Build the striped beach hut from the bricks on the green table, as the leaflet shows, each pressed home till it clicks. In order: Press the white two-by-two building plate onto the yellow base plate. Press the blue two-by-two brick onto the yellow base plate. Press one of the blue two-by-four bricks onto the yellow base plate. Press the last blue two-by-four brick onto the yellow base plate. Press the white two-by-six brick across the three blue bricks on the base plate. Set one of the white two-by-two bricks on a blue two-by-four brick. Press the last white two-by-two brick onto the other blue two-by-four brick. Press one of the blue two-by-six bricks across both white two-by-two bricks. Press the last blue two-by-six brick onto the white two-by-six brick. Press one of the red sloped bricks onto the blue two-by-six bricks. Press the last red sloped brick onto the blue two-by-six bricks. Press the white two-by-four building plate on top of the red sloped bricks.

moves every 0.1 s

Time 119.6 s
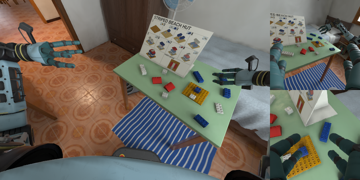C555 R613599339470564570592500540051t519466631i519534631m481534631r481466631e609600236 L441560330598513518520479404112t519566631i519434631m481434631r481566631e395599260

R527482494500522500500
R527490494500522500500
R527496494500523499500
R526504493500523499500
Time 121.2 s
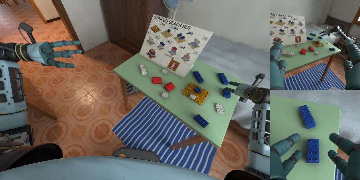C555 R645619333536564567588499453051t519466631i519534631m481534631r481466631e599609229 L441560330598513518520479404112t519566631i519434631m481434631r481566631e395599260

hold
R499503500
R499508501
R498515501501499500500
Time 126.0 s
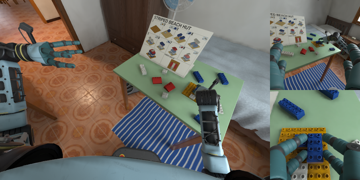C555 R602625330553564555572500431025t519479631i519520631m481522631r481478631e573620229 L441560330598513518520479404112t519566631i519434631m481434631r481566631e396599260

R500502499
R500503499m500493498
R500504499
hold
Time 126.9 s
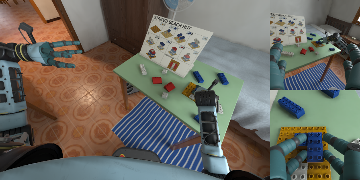C555 R601627330553564555572500431029t519477631i519522631m481522631r481478631e573620229 L441560330598513518520479404112t519566631i519434631m481434631r481566631e396599260

Rm500504499r500496499
Rm500504499r500495499
Rt500499500m500505500r500495500
Rm500504501r500496501
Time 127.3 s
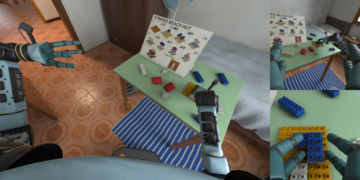C555 R601627330553564555572500431042t519471631i519529631m481528630r481472630e573620228 L441560330598513518520479404112t519566631i519434631m481434631r481566631e396599260

hold
hold
R501493499
R501487499
R501482500
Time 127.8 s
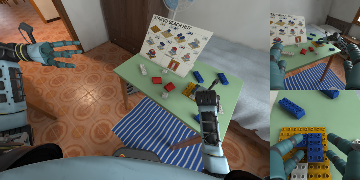C555 R601625330553564556572500431042t519471631i519529631m481530631r481470631e573620229 L441560330598513518520479404112t519566631i519434631m481434631r481566631e396599260

R501483500
R501488499
R501494499500501500500
hold
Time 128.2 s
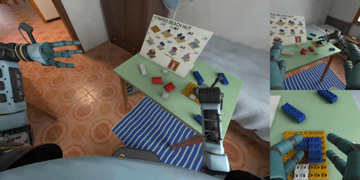C555 R601621330553564556572500431042t519471631i519529631m481530631r481470631e573620231 L441560330598513518520479404112t519566631i519434631m481434631r481566631e396599260

hold
R500500499
Rt500506500i500494500m500494500r500506500
R502500501t500512500i500488500m500488500r500512500e505499501
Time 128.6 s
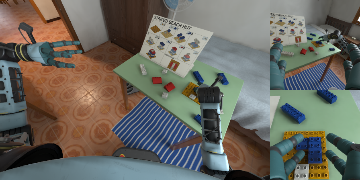C555 R601621330554564555572500430041t519472631i519529631m481529631r481471631e573620232 L441560330598513518520479404112t519566631i519434631m481434631r481566631e396599260

R505500504500499501500t500512500m500488500r500512500
R507500506t500512500i500488500m500488500r500512500
R508500505t500503500i500497500m500496500r500504500
R505500503501499500500t500506498i500490497m500490497r500510497
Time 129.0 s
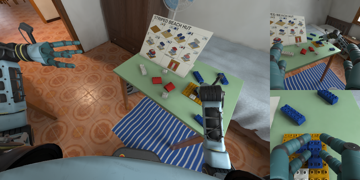C555 R603621332553565555572500431014t519485631i519516631m481516631r481484631e575620233 L441560330598513518520479404112t519566631i519434631m481434631r481566631e396599260

R503501501t500504500i500496500m500495500r500505500
R501504500
R501509499t500500501m500500501r500500501
R501513500t500508497i500488495m500488495r500513495
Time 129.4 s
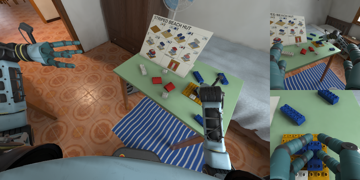C555 R604623333552564556573501431006t519489631i519512631m481511631r481489631e575620232 L441560330598513518520479404112t519566631i519434631m481434631r481566631e396599260

R501515501t500501500i500499500m500499500r500501500
R501514502t500504498i500494497m500493497r500507497
R501514502t500497501i500504502m500501501r500499501
R503512501i500503502
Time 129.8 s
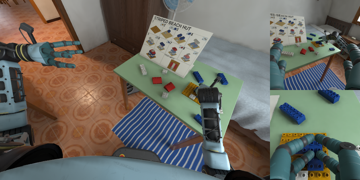C555 R604624334553563557573501431000t519491630i519508629m481510630r481491630e575620233 L441560331598512518520479404112t519566631i519434631m481434631r481566631e397599261

R505511500m500501502
R504511500t500499501r500498502
R503510501r500498502
R501503501
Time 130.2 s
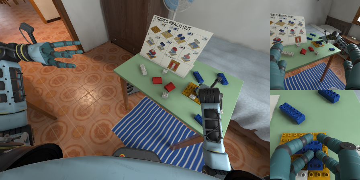C555 R605624334553563557573501432005t519490631i519510631m481509630r481490630e575620232 L442560331598512518520479404112t519566631i519434631m481434631r481566631e397599261

R500495500m500503503r500498502
R500490499
R500488499e504499504
Rm500500499r500500499
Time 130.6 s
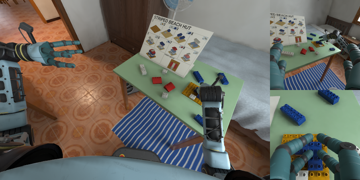C555 R604621333552564556573501431005t519490631i519510631m481512633r481489632e574620233 L441560331598513518520479404112t519566631i519434631m481434631r481566631e396599260

Rr500501499
hold
Rm500499499
hold
Rt500494500i500506500m500505500r500495500
R500498497500498500500t500482500i500518500m500518500r500483500
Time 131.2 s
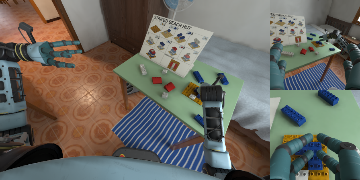C555 R604621333552564556573501431007t519489631i519511631m481511631r481489631e575620233 L441560330598513518520479404112t519566631i519434631m481434631r481566631e396599260

R500497494500496500500t500478500i500523500m500523500r500477500
R498494489500491500500t500483500
R497492483500487500500
R496490479500482500500
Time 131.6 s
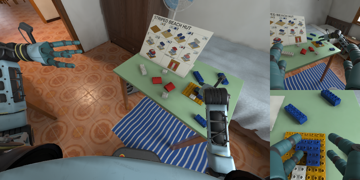C555 R603620330549564559577500436048t519468631i519532631m481531631r481469632e577619228 L441560330598513518520479404112t519566631i519434631m481434631r481566631e396599260

R495490476500479500500
R495490475500478500500
R495491474500477500500e520487460
R496493475500477500500e520484461
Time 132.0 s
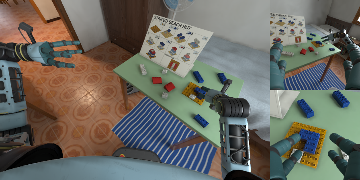C555 R601616322531564571592500460052t519466631i519534631m481534631r481466631e583617215 L441560330598513518520479404112t519566631i519434631m481434631r481566631e396599260

R496495476499477500500e519482462
R497498477499477501500e517481464
R498499478500477501500
R497501477500477501500
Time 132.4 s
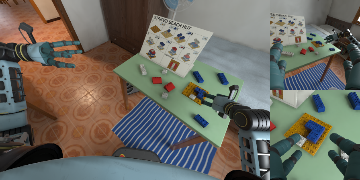C555 R599615315513564575599500483052t519466631i519534631m481534631r481466631e589611203 L441560331598513518520479404112t519566631i519434631m481434631r481566631e396599260

R496500475500477500500
R494500473500477500500
R493501471500477500500
R492502470500477500500
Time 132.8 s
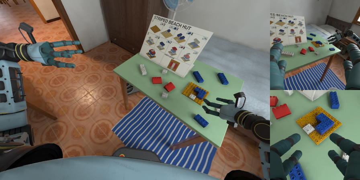C555 R596615305489564576599500514052t519466631i519534631m481534631r481466631e591603192 L441560331598513518520479404112t519566631i519434631m481434631r481566631e396599260

R491503470500477500500
R491504470500477500500
R491506471500477501500
R492507474500479501500
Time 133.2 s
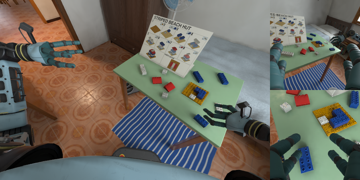C555 R593616295470564570592500540052t519466631i519534631m481534631r481466631e590598185 L441560331598513518520479404112t519566631i519434631m481434631r481566631e396599261

R494508478500481501500
R496507483500486500500
R498506488499490500500
hold
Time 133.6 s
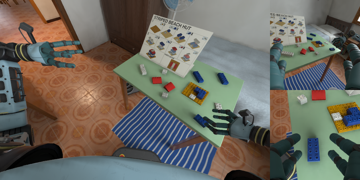C555 R590619289457564564583500556052t519466631i519534631m481534631r481466631e590596182 L441560331598513518520479404112t519566631i519434631m481434631r481566631e396599261

hold
R500500499500499500500
hold
hold
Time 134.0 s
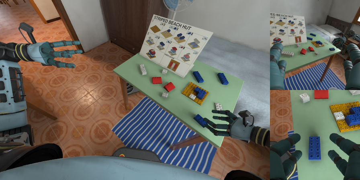C555 R590619288455564562581500558052t519466631i519534631m481534631r481466631e590596183 L441560331598513518520479404112t519566631i519434631m481434631r481566631e396599261

R499504500
R498508502
R496515503500499500500
R496519504
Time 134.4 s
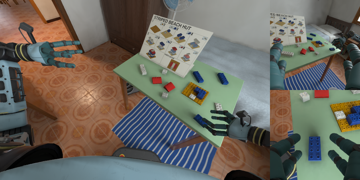C555 R590621289455564562581500558052t519466631i519534631m481534631r481466631e590597183 L441560331598513518520479404112t519566631i519434631m481434631r481566631e396599261

R497521503e500501501
R498519502
R499514500
R499509499
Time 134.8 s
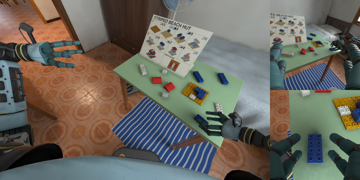C555 R589628290455564562581500559052t519466631i519534631m481534631r481466631e590597183 L441560331598513518520479404112t519566631i519434631m481434631r481566631e396599261

hold
hold
hold
hold
Rt500512500i500488500m500488500r500512500
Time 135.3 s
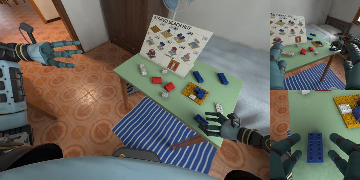C555 R589629290455564562581500559052t519467631i519534631m481534631r481466631e589597183 L441560331598513518520479404112t519566631i519434631m481434631r481566631e396599261

hold
Rt500508500i500491500m500492500r500509500
Rt500507498i500489497m500490497r500511497
Rt500502500i500496500m500497500r500503500
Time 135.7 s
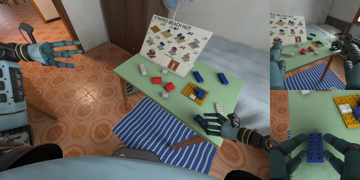C555 R589629290455564562581500559026t519479631i519521630m481523630r481478631e589597183 L441560331598513518520479404112t519566631i519434631m481434631r481566631e396599261

Rt500507498i500490497m500489497r500511497
R500498499t500512496i500484494m500481494r500519493
R500495500t500499500i500502501m500499500r500501500
R498490502500502500500
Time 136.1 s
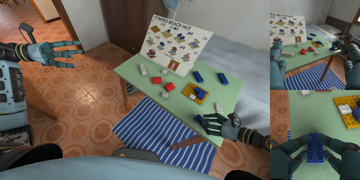C555 R589628290455565562581500559013t519484629i519513629m481522631r481478631e590597183 L441560331598513518520479404112t519566631i519434631m481434631r481566631e396599261

R494485506500504500500m500499501
R489484514500509500500t500497501m500498500r500502500
R484486523500514500500m500497500
R480491532501519500500
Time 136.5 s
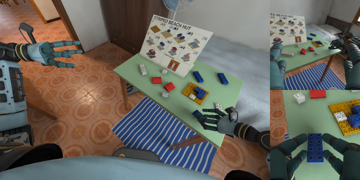C555 R585624296462565566587500549025t519479631i519520631m481523632r481477632e590598185 L441560331598513518520479404112t519566631i519434631m481434631r481566631e396599261

R480495539501521500500m500496499r500503499
R480498542501523500500
R481498543501524500500r500504499
R481497541501524500500m500496499
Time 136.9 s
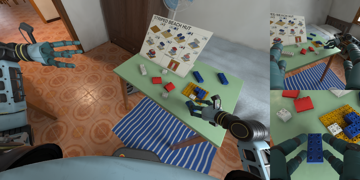C555 R579623310482565574597500524025t519479631i519521631m481522631r481477631e589606194 L441560331598513518520479404112t519566631i519434631m481434631r481566631e396599260

R481494536501524500500
R482491530501524500500r500504499
R484488524501524500500r500505499
R489487519501524500500m500495499
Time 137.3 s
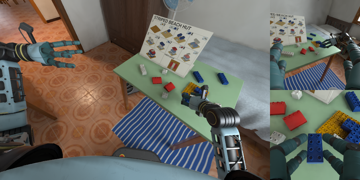C555 R573620321503564576600500496025t519479631i519521631m481522631r481478631e578616208 L441560331598513518520479404112t519566631i519434631m481434631r481566631e396599260

R494487516500524500500
R500490517500524500500r500505499
R506494520500524500500
R512499523500524500500r500506499e478505538
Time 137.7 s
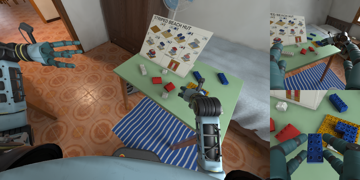C555 R574618327525565572595500468025t519479631i519521631m481522632r481478631e567621220 L441560331598513518520479404112t519566631i519434631m481434631r481566631e396599260

R517503527500524500500m500495498e482502539
R521506529500523500500m500494498r500506498e485500540
R525509530500523500500e487497540
R526511527500521500500r500506498
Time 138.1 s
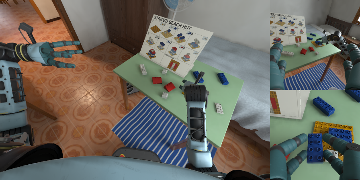C555 R582620337543565563582500443025t519479631i519521631m481522631r481478631e561621234 L441560330598513518520479404112t519566631i519434631m481434631r481566631e396599260

R524513523500517500500
R518513516501512500500r500507498
R512512509501507499500m500493498
R507508503
